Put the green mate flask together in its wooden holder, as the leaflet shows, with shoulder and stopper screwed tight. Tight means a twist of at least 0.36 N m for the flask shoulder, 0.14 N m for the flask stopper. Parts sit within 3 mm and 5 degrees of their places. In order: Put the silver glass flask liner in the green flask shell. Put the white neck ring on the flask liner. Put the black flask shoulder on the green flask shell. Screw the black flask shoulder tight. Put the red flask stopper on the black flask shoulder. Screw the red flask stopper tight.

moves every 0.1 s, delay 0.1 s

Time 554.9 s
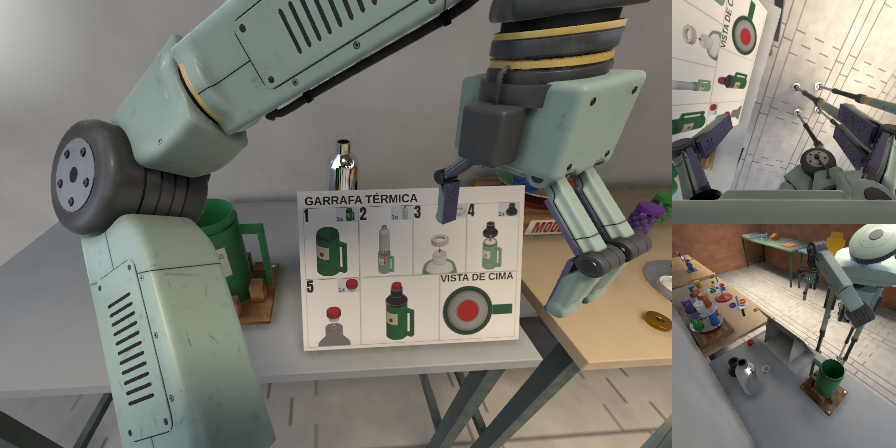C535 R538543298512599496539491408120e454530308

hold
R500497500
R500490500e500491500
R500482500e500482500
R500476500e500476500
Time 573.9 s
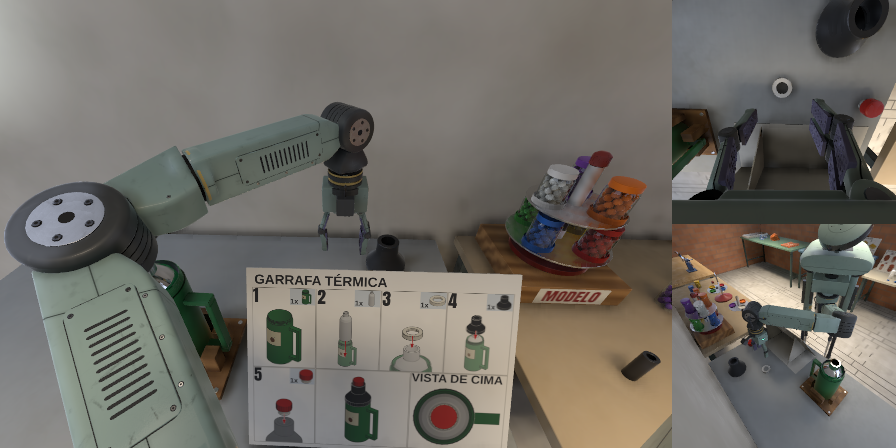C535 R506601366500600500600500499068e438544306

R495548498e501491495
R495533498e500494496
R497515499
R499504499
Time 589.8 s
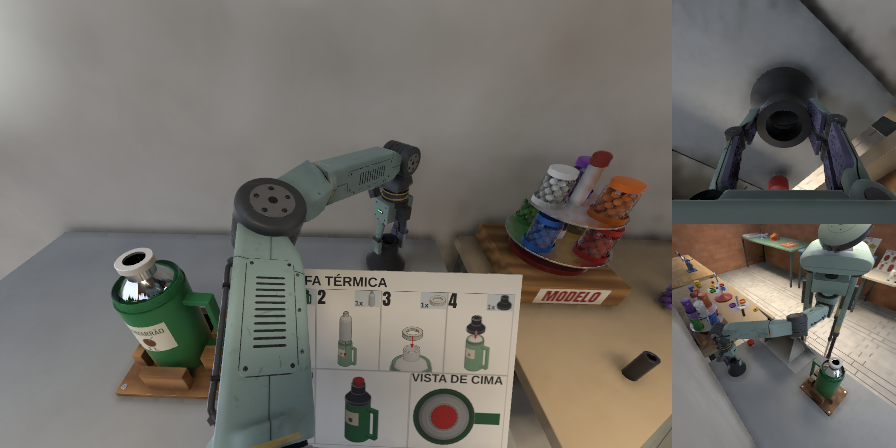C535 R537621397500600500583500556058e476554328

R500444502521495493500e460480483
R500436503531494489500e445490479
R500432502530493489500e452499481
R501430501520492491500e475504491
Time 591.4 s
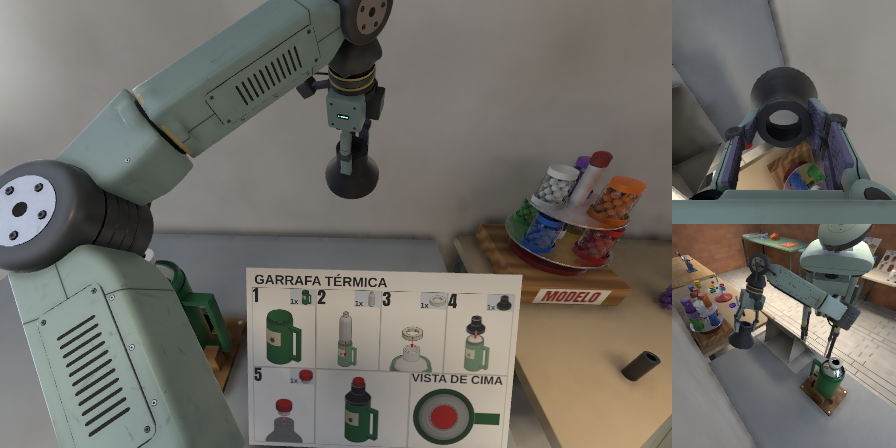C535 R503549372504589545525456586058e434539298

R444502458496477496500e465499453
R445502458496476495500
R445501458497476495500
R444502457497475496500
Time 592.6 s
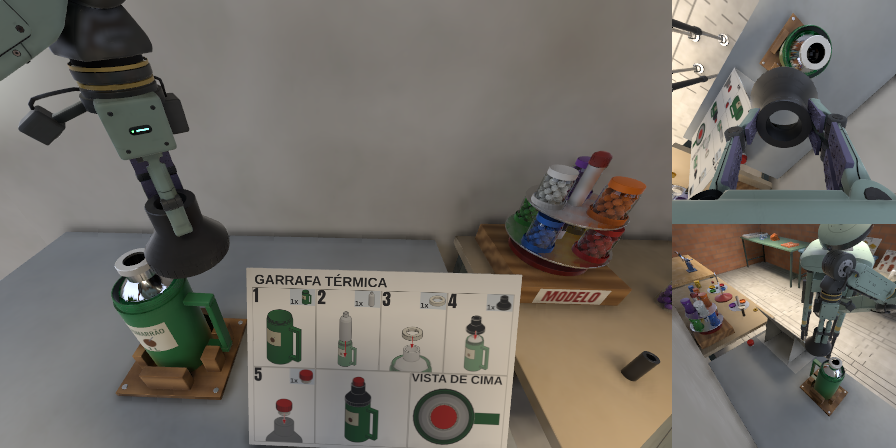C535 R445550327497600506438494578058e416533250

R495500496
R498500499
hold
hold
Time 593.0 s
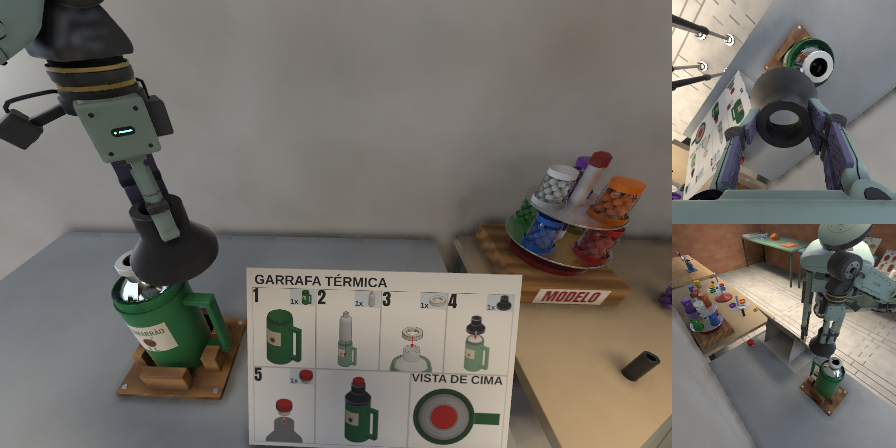C535 R443550325498600504436495576058e416534249

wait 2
R494500501500499500500
R487500502500497500500
R475501504499494499500
R465502506498493499500
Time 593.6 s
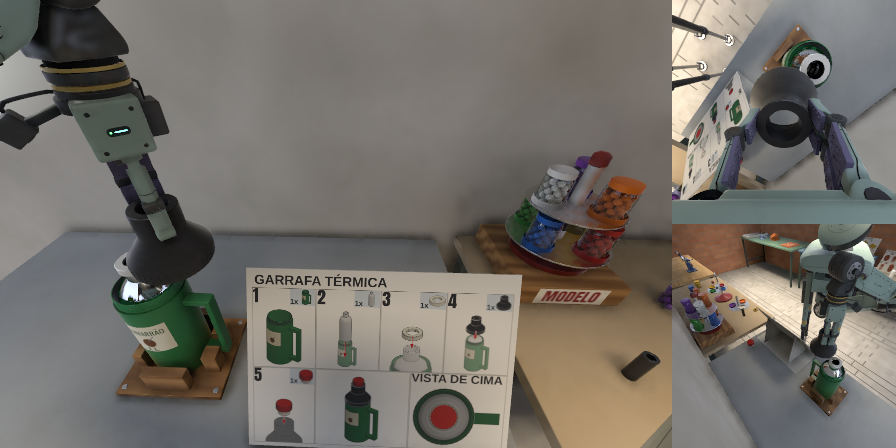C535 R440550326498600504434495575058e416534249

R460505508498492499500e500499499
R464507508498493499500e501498499
R475513505499495500500
R486519503499498500500
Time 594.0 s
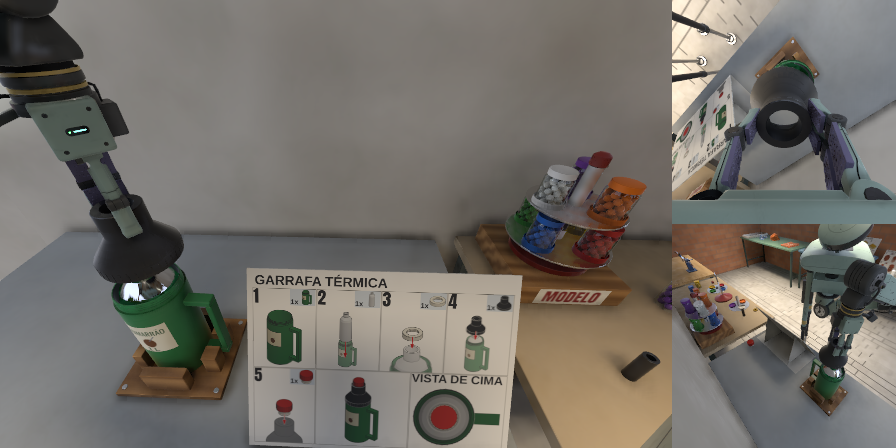C535 R425553329500600501426500567058e415535249

R495525501
R499527500
R500524500
R500519500
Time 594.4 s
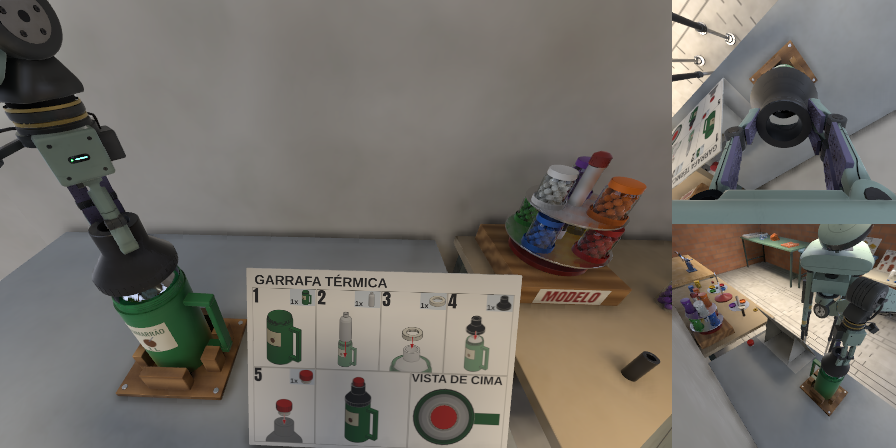C535 R423563329500600500426500567058e413539247

R500512500
R501509500
R500506500
R500505500
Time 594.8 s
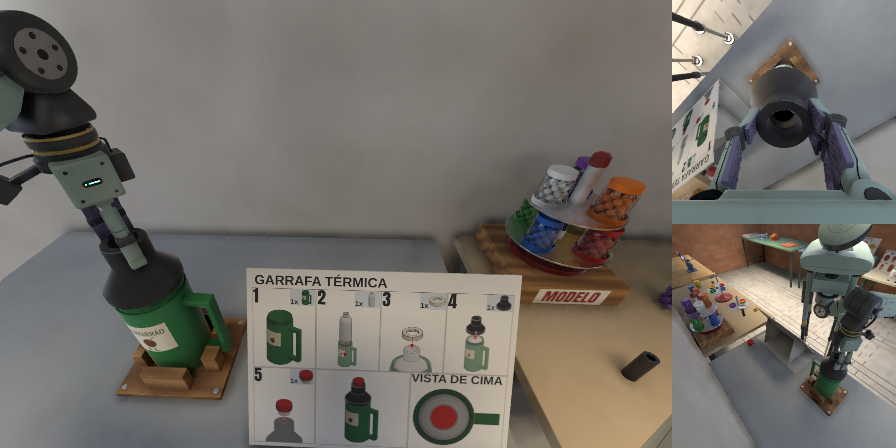C535 R423568329500600500426500567058e412541246

hold
hold
hold
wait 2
R500501500500510500500
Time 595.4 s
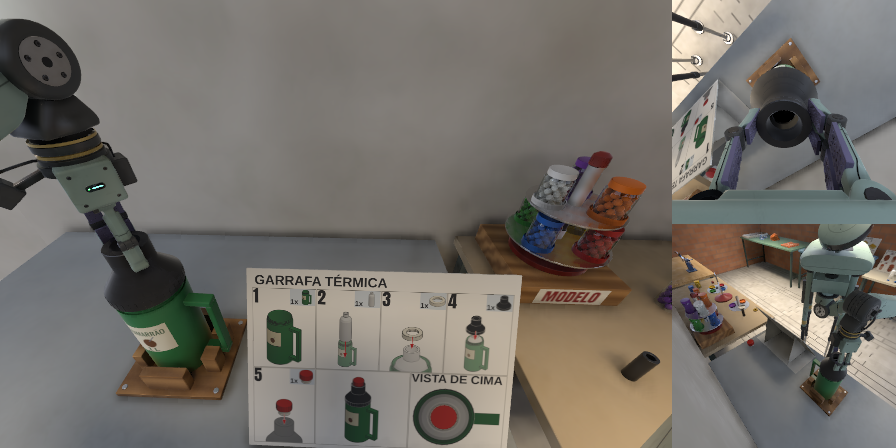C535 R423569329500600500426500567058e412541246

R500501500500523500500
R500501500500538500500e498505503
R500501500500549500500
R500501500500555500500e499502500
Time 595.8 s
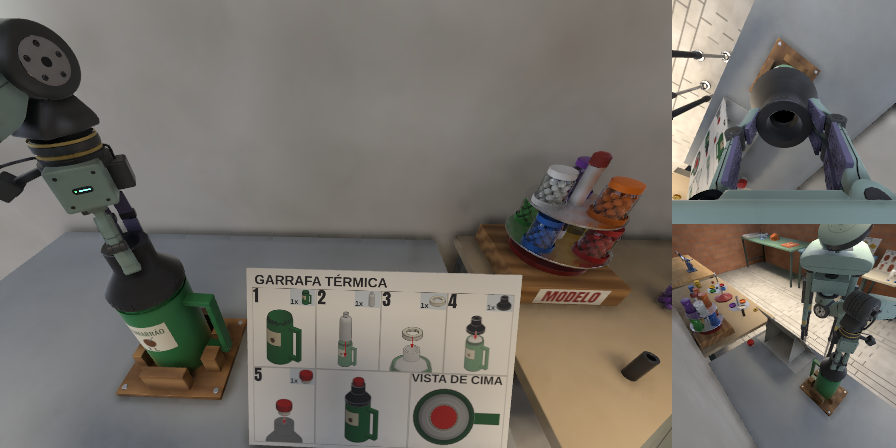C535 R423569329500600500465500594058e410544247

R500501500500555500500
R500501499500554500500e500500498
R501501499500555500500e500500499
R501501499500556500500e501497498
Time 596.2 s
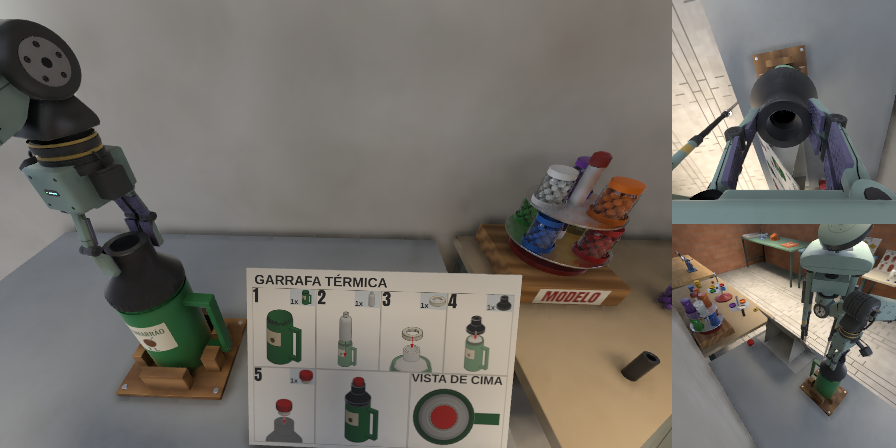C535 R423569329499600501540500591058e410544247

R500501500500555500500e499502501
R500501500499555500500e500500501
R500501500499555500500e501498500
R500501500500555500500e500500500
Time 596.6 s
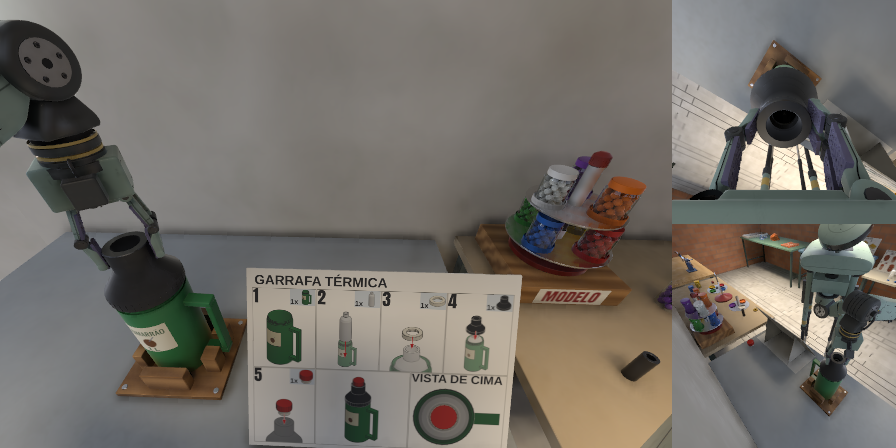C535 R423569329499600500593500536058e410544247

R500501500500555500500e500501500
R500501500499556500500e499502502
R500501500499554500500e501498499
R500501499500554500500e499502501
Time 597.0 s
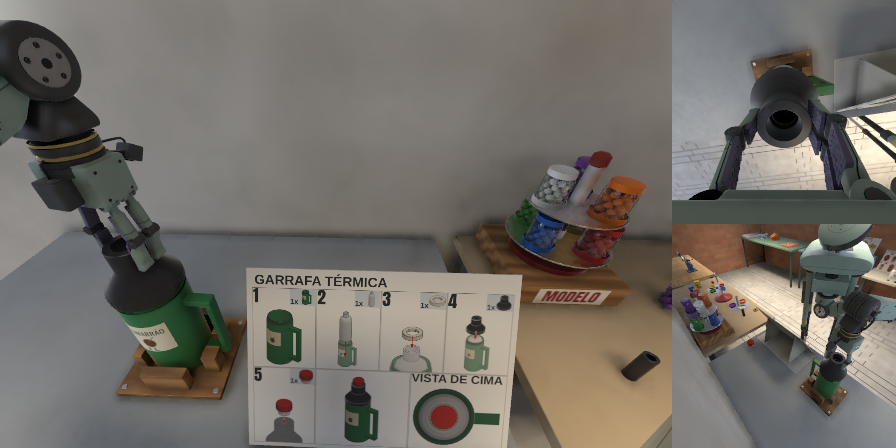C535 R423569329500600500592500461058e410544247

R500501499500555500500e500500499
R500501500499555500500e500500501
R500501500499556500500e501498500
R500501500500556500500e499502502
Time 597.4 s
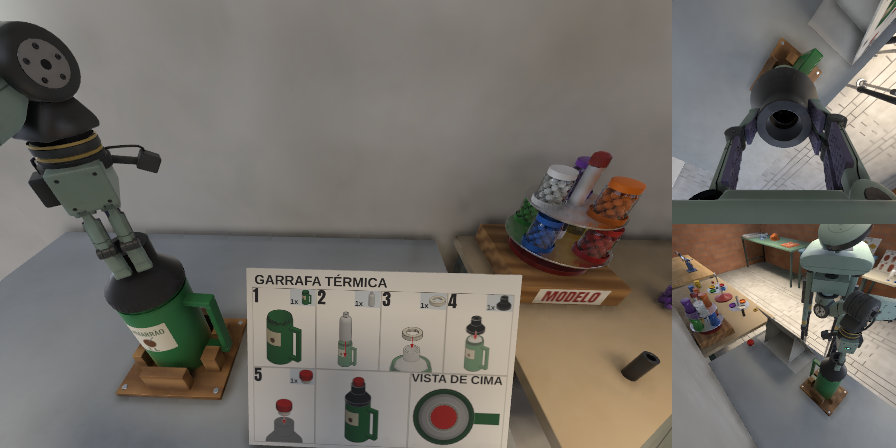C535 R423569329500600500538500408058e410544247

R500501500500555500500e500500500
R500501500500554500500e499502502
R500500500500555500500e500501500
R500500500500556500500e501499499
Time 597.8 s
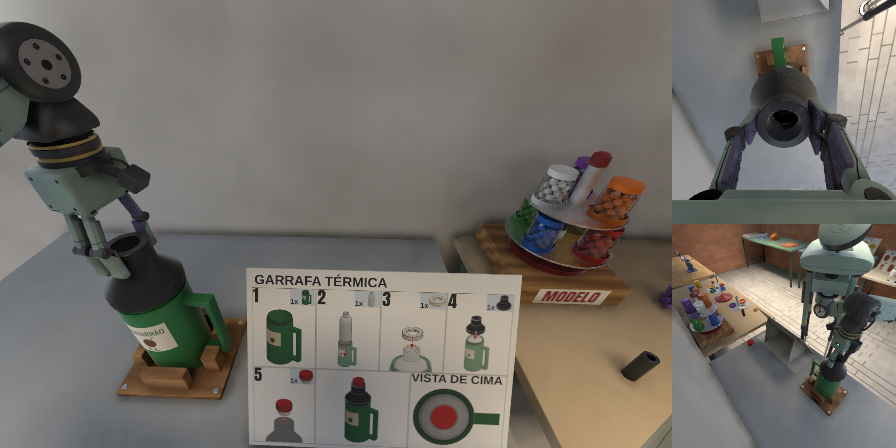C535 R423569329500600500462500408058e410545247

R500500500500555500500e500500499
R500500499500554500500e500500499
R500500500500554500500e499502500
R500500500500543500500
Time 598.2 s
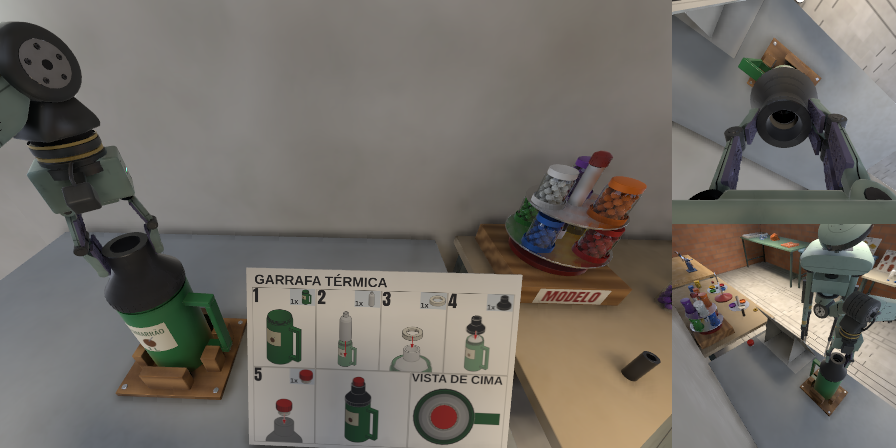C535 R423569329500600500408500461058e410544247

R501500500500530500500
R501500500500516500500
hold
R500500500
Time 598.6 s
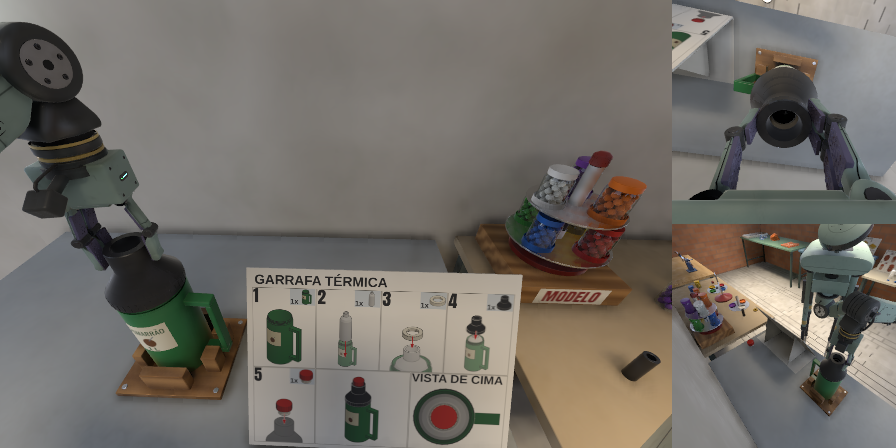C535 R423569329500600500401500488058e409547249

hold
R500500499500500500513
R500500499500498500500
R500500500500495500500
R500500500500486500500
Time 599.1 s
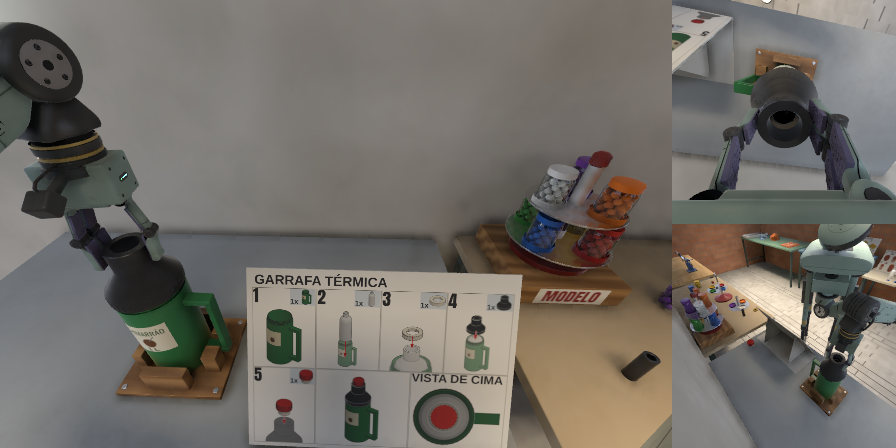C535 R423569329500600500401500486067e409547249

R500500500500476500500
R500500500500462500500e507484491
R500500500501451500500
R500500500501445500500
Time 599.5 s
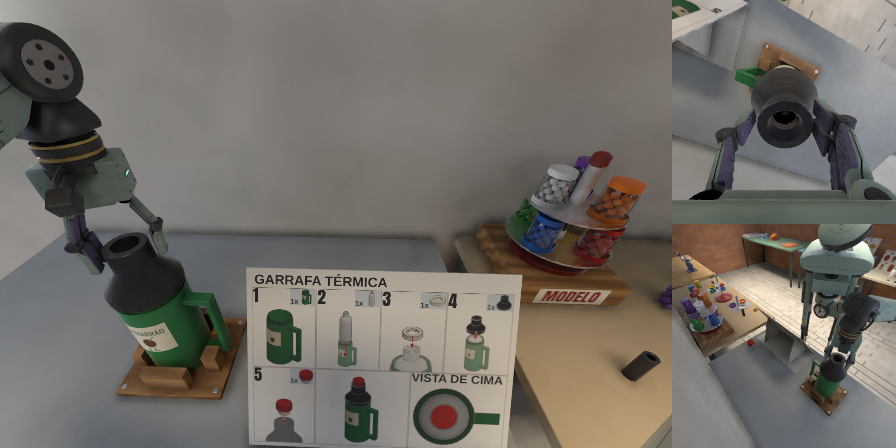C535 R423570329500600500415499448072e412541246

R500500500500443500500
R500500500500444499500e506489496
R500499500500444500500e501498499
R500500500501444500500e500500499
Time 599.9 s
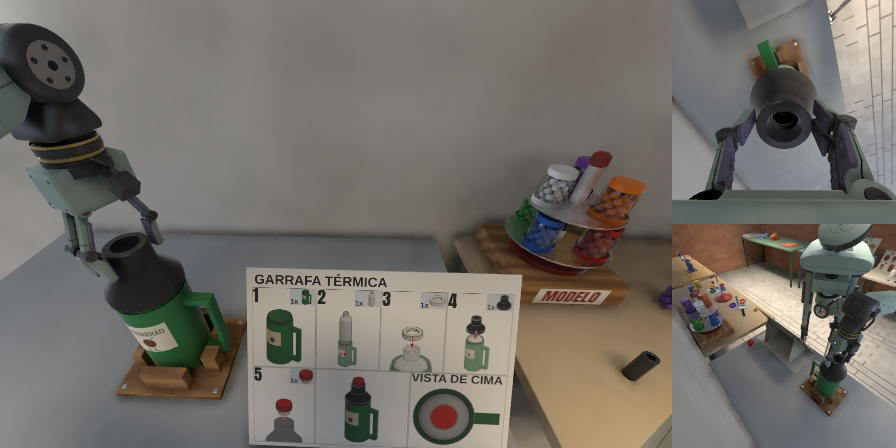C535 R423570329500600500478500402071e414536244

R500500500501444500500e499501500
R500500500500443500500e500500499
R500500500500445499500e500500500
R500500500500444500500e500500500
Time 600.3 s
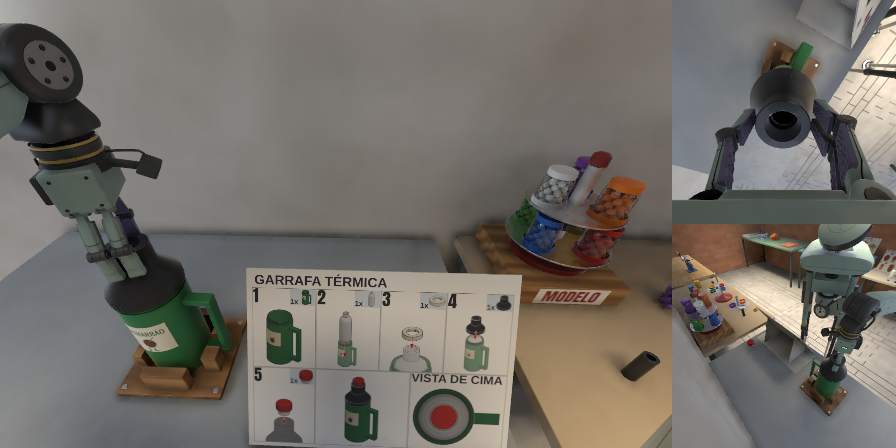C535 R423570329500600500554500416071e414536244

R500500500500443500500e501499499
R500500500500444500500e500501500
R500500500500444500500e501499499
R500500500500443500500e500500500
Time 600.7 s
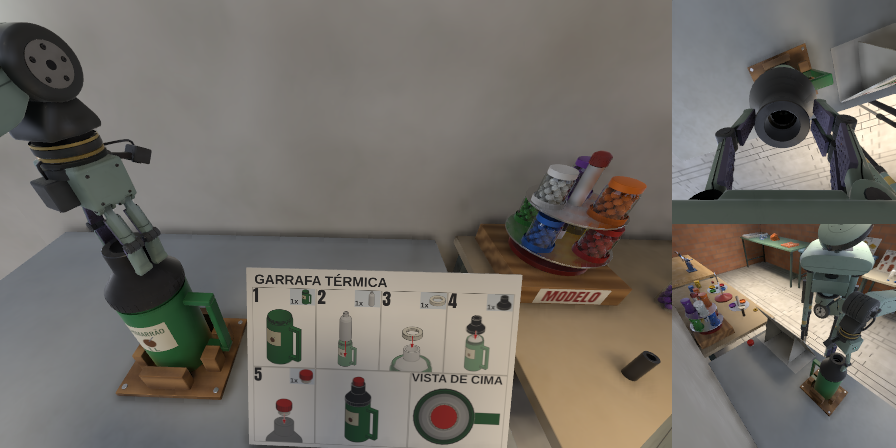C535 R423569329500600500598500480071e414536243

R500500500500446500500e500500500
R500500500500457500500e498503501
R499500500500468500500
R500500500500483500500
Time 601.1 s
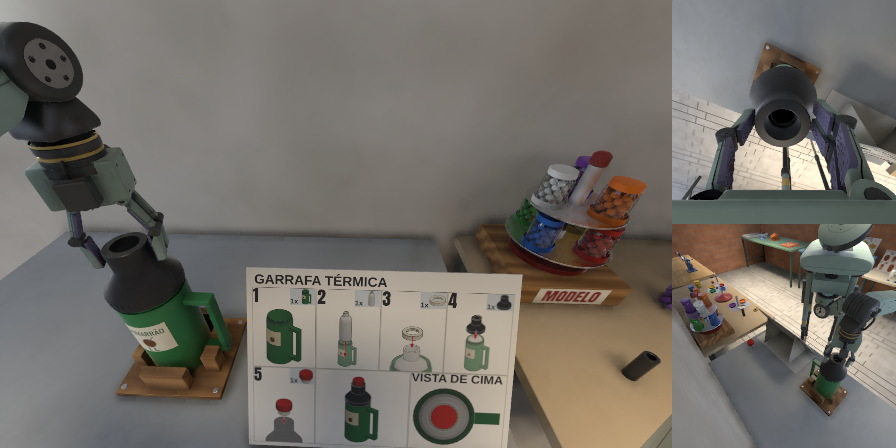C535 R423569329500600500588500547071e414536244

R500500500500494500500
hold
hold
R500500500500500500460
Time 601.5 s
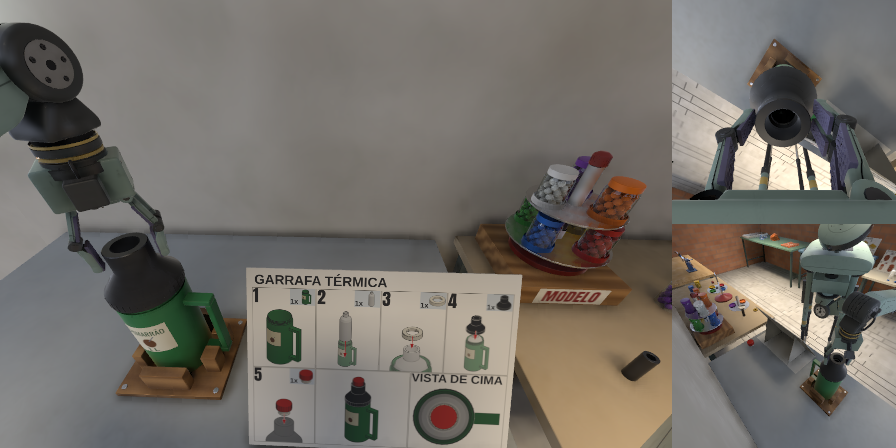C535 R423570329500600500583500555072e415535243

R500500500500500500460
R500500500500500500460
R500500500500500500460
R500500500500500500460
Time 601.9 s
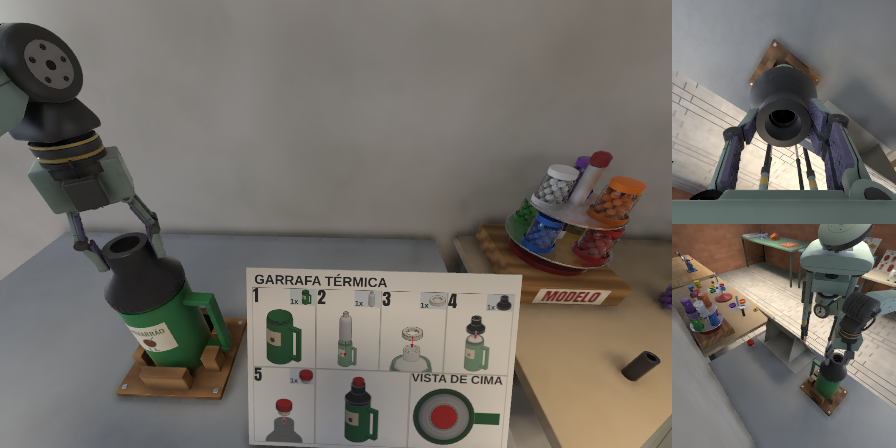C535 R423569329500600500583500555059e415535243

R500500500500500500490
R500500500500500500490
R500500500500500500490
R501500500500506500500
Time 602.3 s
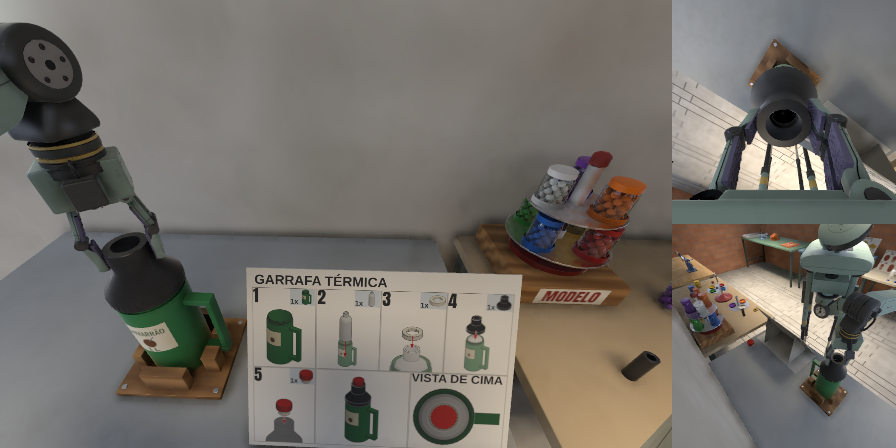C535 R423569329500600500583500555058e415535243

R501500500500517500500
R500500500500531500500
R500500500500544500500
R500500500500553500500
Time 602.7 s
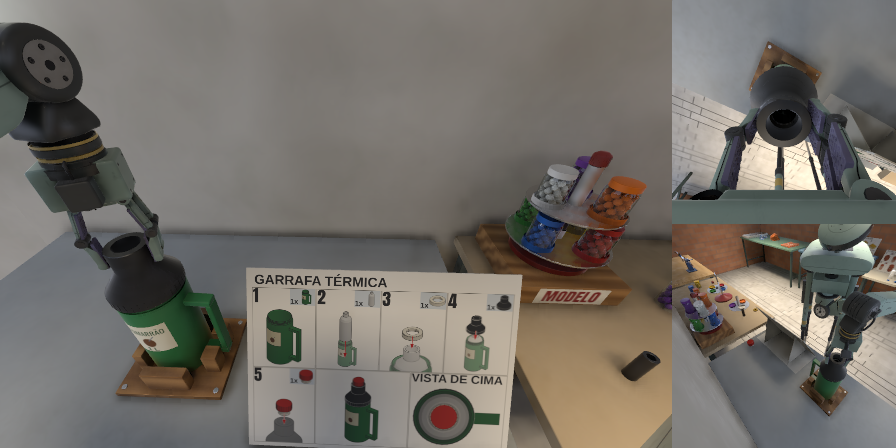C535 R423569329500600500596500528058e412540245

R500500500500556500500e492517508
R500501500500556500500e496509504
R501501500500557500500e499502501
R500501500500556500500e499502500
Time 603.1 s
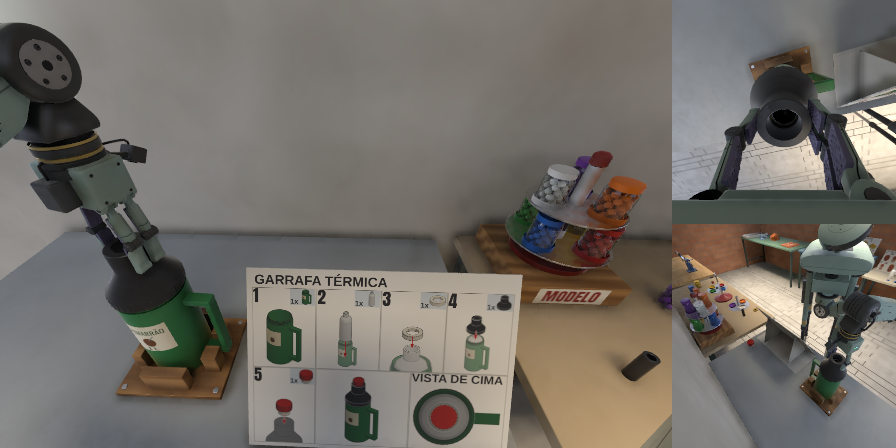C535 R423570329500600500588500452058e410544247

R500501500500557500500e500499499
R500501500500557500500e499503501
R501501499500556500500e500500499
R501501500500557500500e499502500
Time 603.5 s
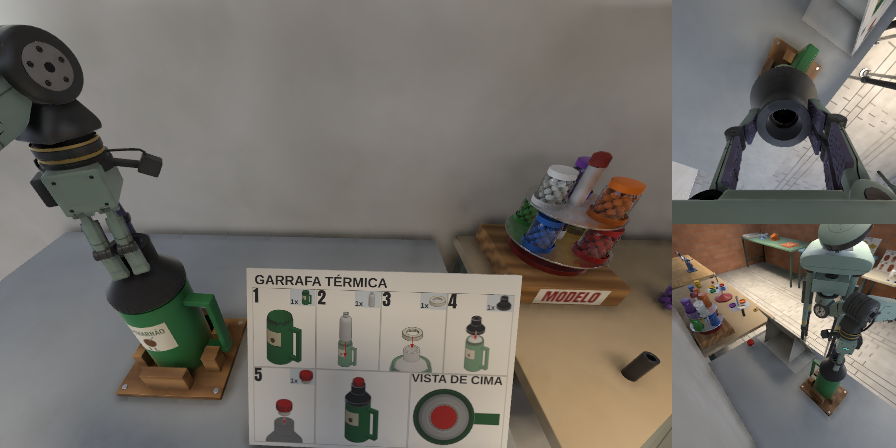C535 R423570329500600500527500404058e410545247

R500501500500556500500e501497498
R500501500500556500500e499503502
R500501500500557500500e500501500
R500501500500556500500e500500500
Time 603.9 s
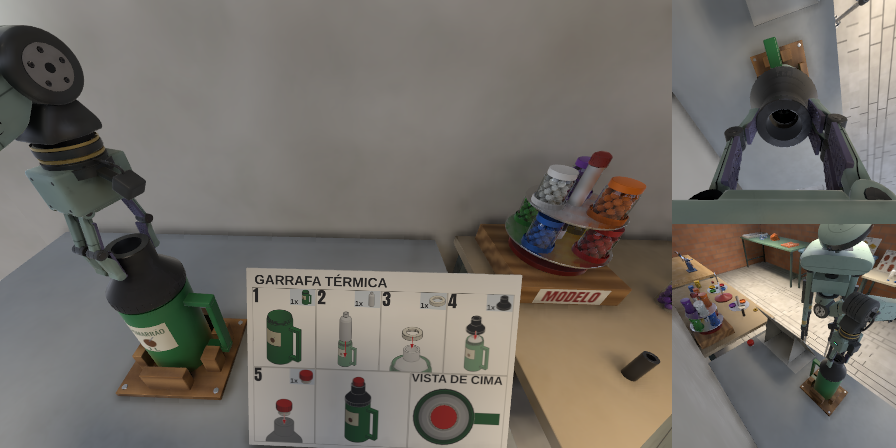C535 R423570329499600501451500413058e410545247

R500501499500557500500e500499499
R501501499500549500500
R500501500499537500500
R500501500499523500500
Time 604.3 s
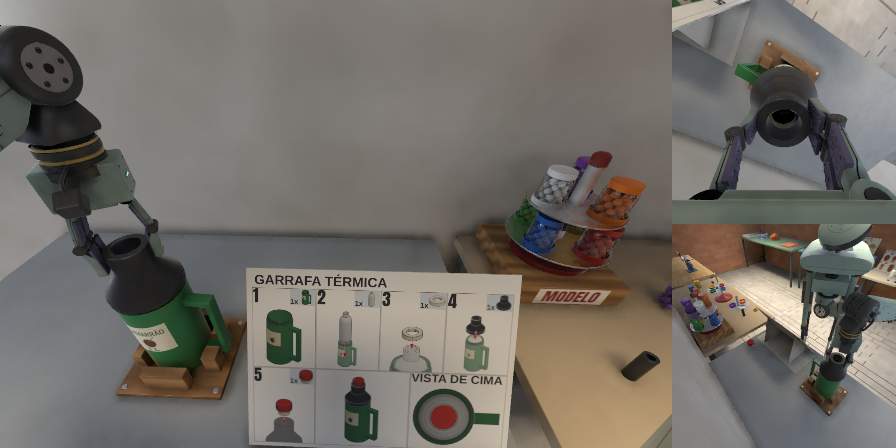C535 R423570329499600501405500469058e409547248

hold
R500501499500503500500
hold
R500501500
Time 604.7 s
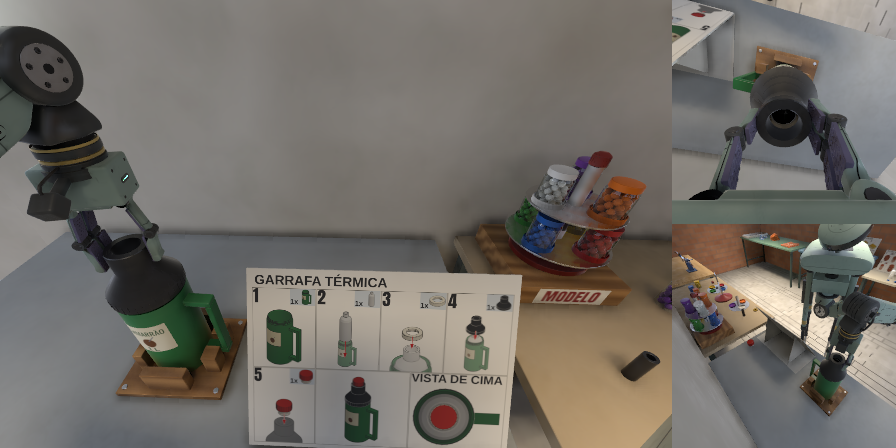C535 R423570329499600501401500484058e409548249

R500501500499498500513
R500501500499497500500
R500500500500490500500
R500499500500481500500
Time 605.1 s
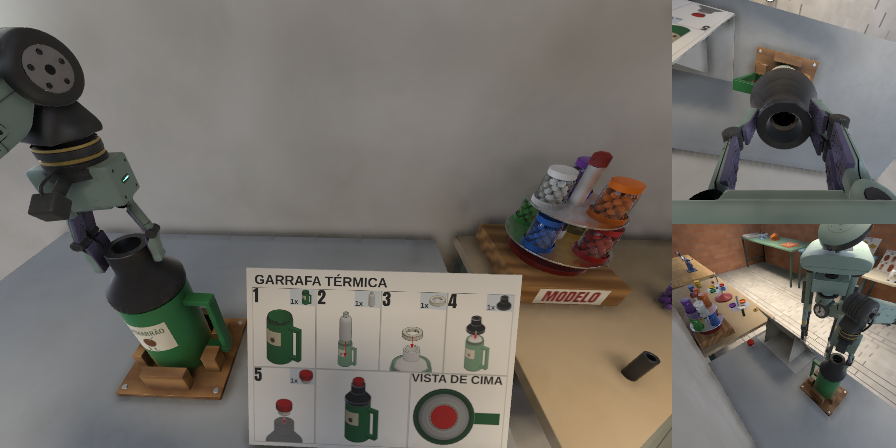C535 R423570329499600500402499481069e409548249

R500500500500469500500e506486492
R500500500501455500500
R500500500501447500500
R500499500500445499500
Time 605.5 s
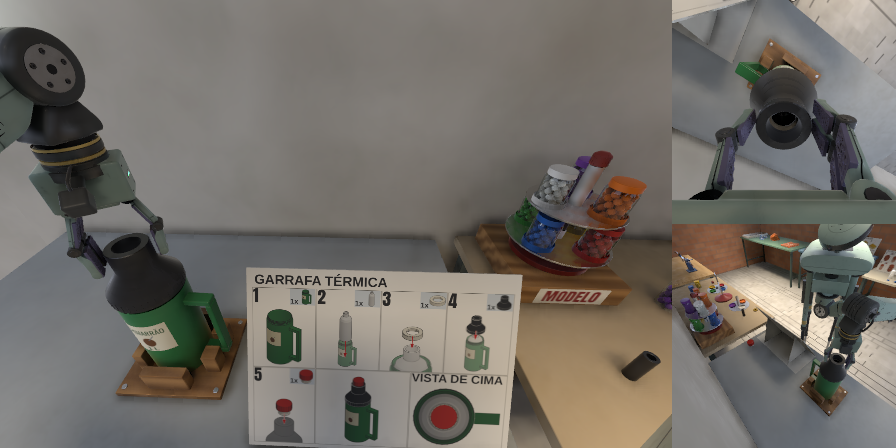C535 R423570329499600500424500435071e412541245

R500500500500443499500
R500500500500442500500e506488495
R500499500500443500500e501498499
R500500500500443500500e500500499
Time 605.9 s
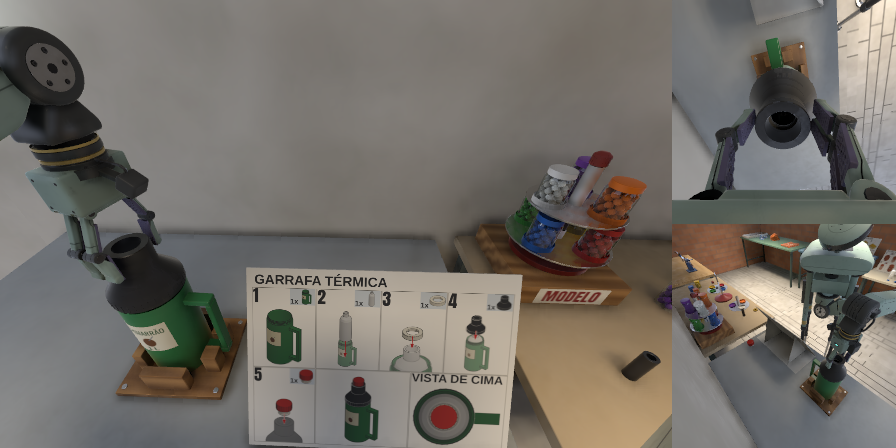C535 R423570329500600500493500400071e414536244

R500500500501442500500e500501499
R500500500500444500500e497505501
R500500500500443500500e499502500
R500501500500443500500e499501500
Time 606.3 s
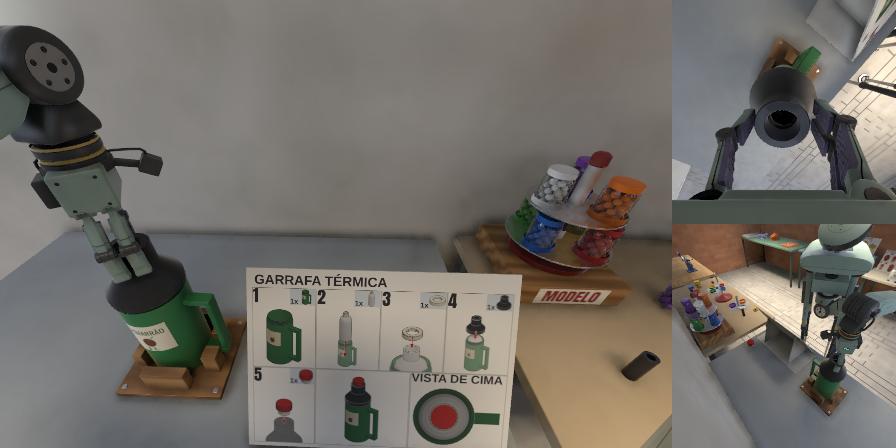C535 R423570329500600500567500426071e414537244

R500500500500443500500e500500499
R500500500500442500500e500500499
R500500500500444500500e500501500
R500500500500443500500e501498499
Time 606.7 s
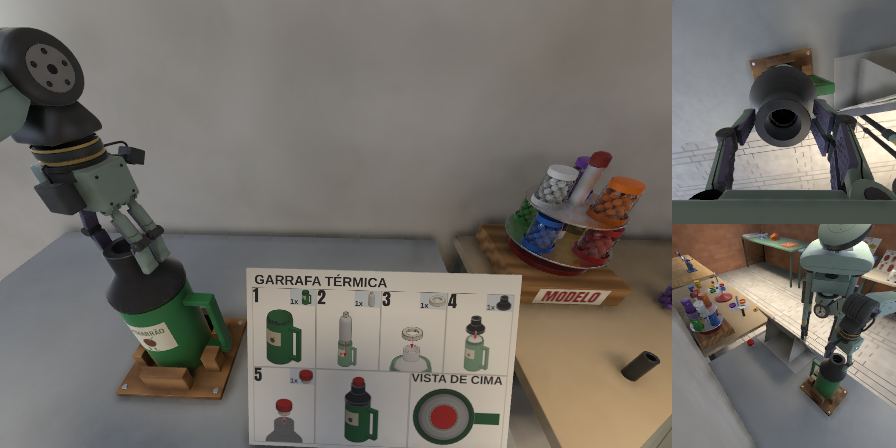C535 R423570329500600500600500498071e414536244

R500500500500450500500e499502500
R500499500500462500500
R500500500500477500500e500500499
R500500500500490500500
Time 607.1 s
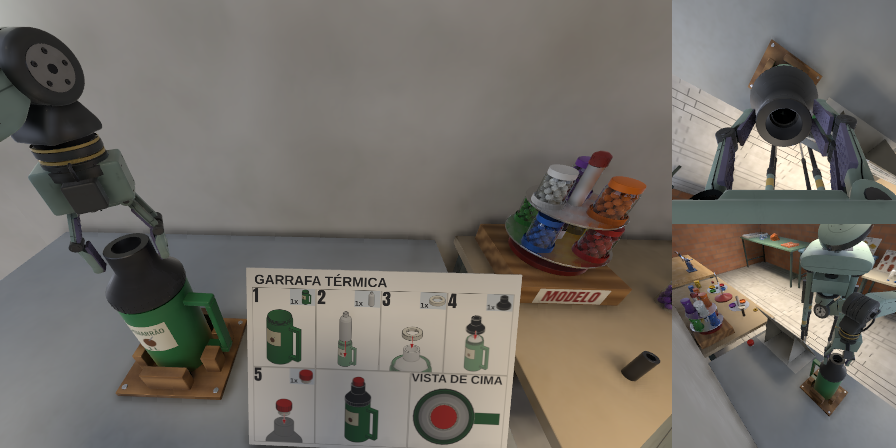C535 R423570329500600500582500558071e415536243

hold
hold
hold
R500500500500500500460
R500500500500500500460
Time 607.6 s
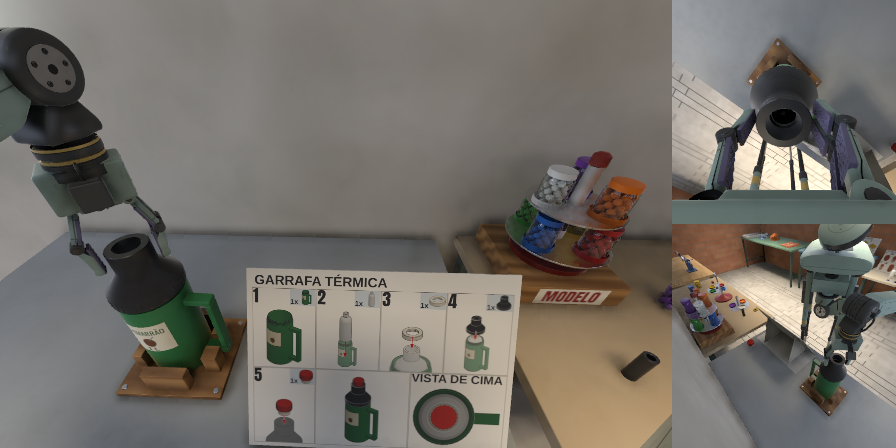C535 R423570329500600500579500562071e414536243

R500500500500500500460
R500500500500500500460
R500500500500500500460
R500500500500500500490
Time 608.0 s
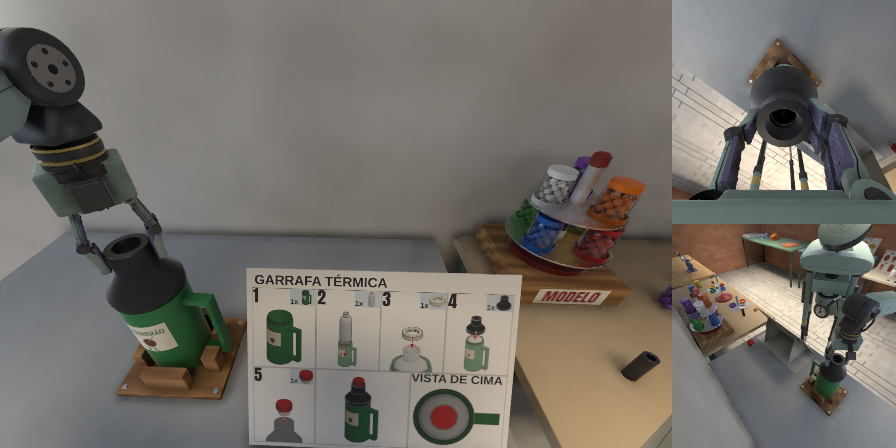C535 R423570329500600500579500562059e414536243

R500500500500500500490
R500500500500500500490
R500500500500506500500
R500500500500516500500
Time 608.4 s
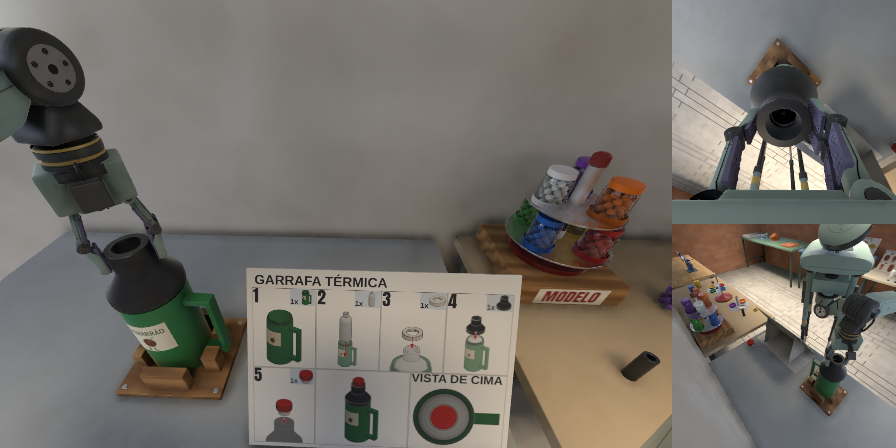C535 R423570329500600500579500562059e414537244

R500500500500529500500
R500500500500542500500
R500500500500550500500
R500500500500552500500
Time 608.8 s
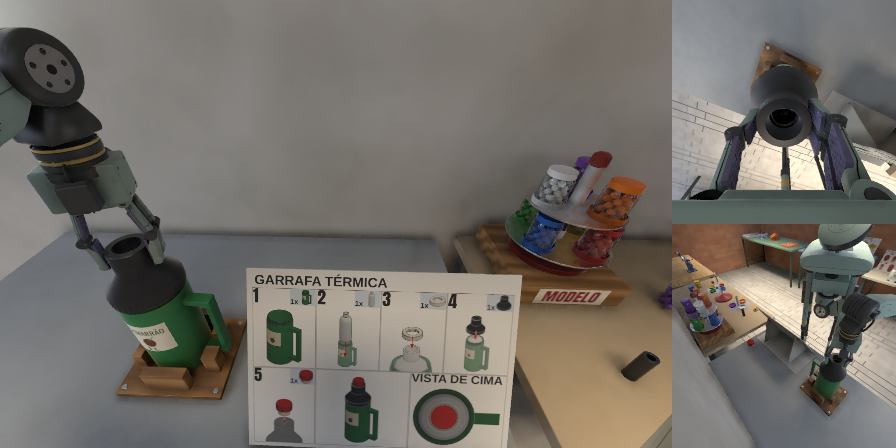C535 R423570329500600500598500519059e411543246

R500500500500552500500e497507503
R500500500500553500500e499503501
R501500499500553500500e501498498
R501500500500554500500e501498499
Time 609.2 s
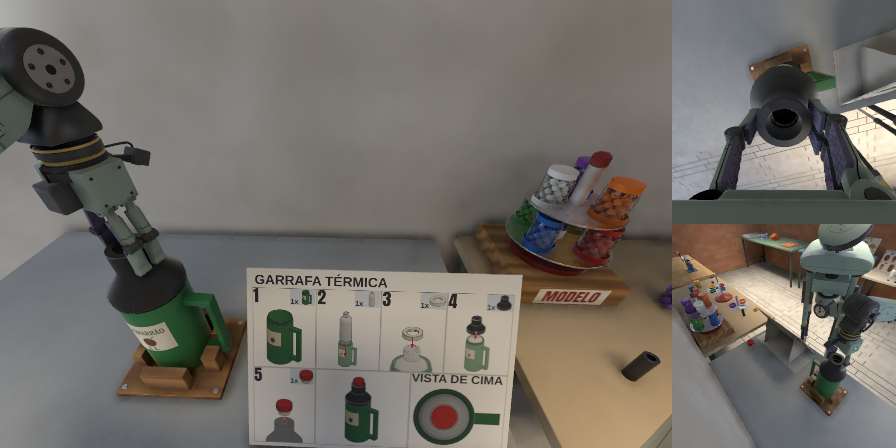C535 R423570329500600500586501448059e410545247

R500500500500554500500e501498499
R500500500500553500500e500500500
R500500500499553500500e499502501
R501500500499553500500e499501501
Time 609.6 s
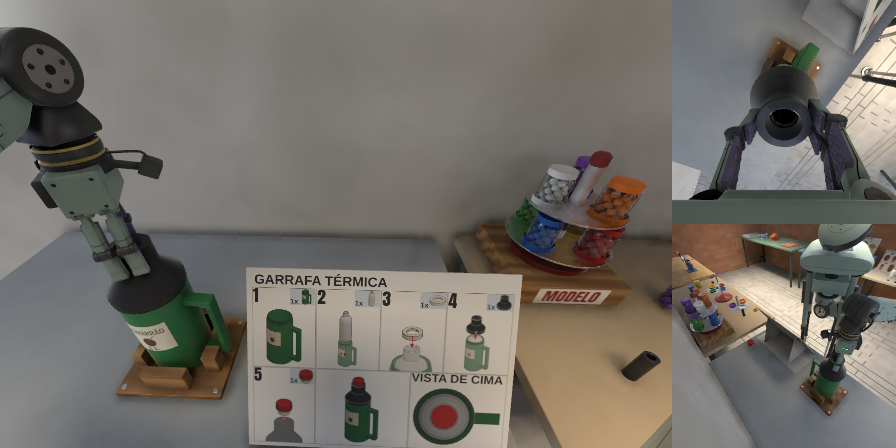C535 R423570329499600501527501404059e410545247

R501500500499553500500e500500500
R500500499499553500500e500500500
R500500499499553499500e500501500
R500500499499553499500e500501501
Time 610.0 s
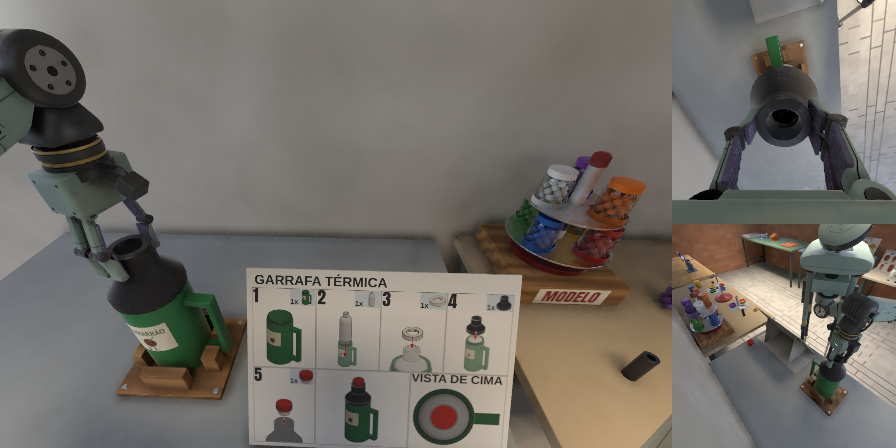C535 R423571329499600501453500412059e410545247

R500500500499547500500e501498500
R500500500499538500500
R500500500500530500500
R500500499500522500500
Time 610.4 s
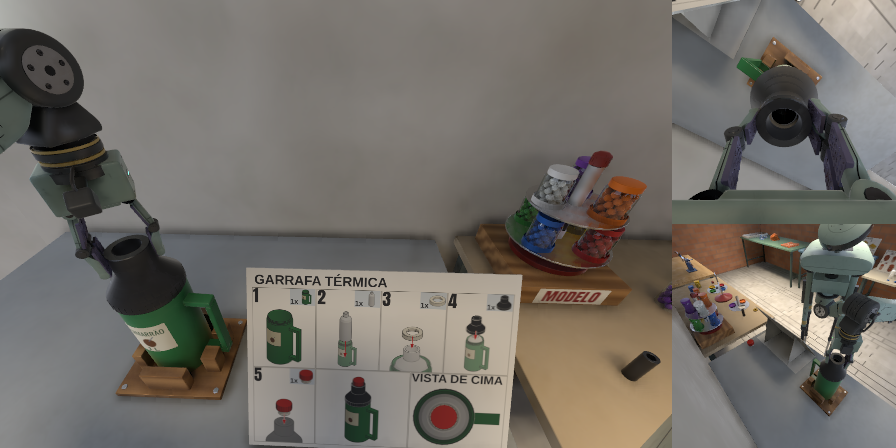C535 R423571329500600500411500454059e409546248

R500500499500516500500
R500500499500511500500
R500500499500508500500
hold
